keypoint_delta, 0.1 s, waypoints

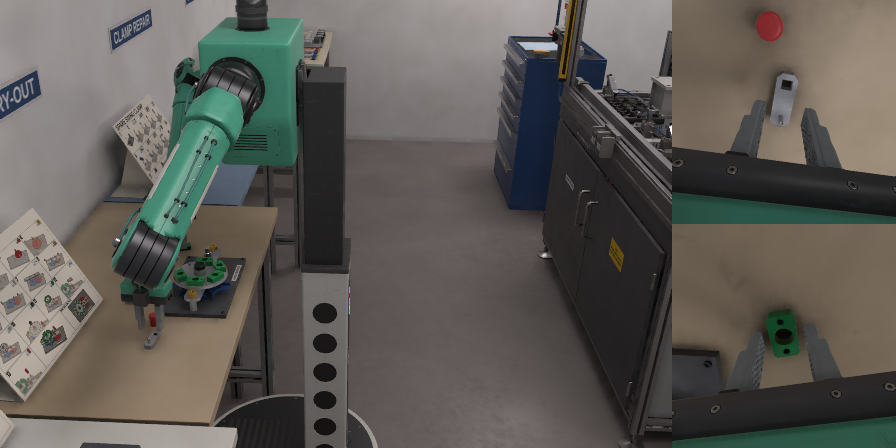R -458 984 1939, 0 100 0, -19 0 98, 38. L -438 959 1446, 0 100 0, 99 0 -14, 35. Base. Camera 1009, 0 43 90, 100 -1 0

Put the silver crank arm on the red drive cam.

R500510499500501499500501499 L501500499500500501500500501 B500499500
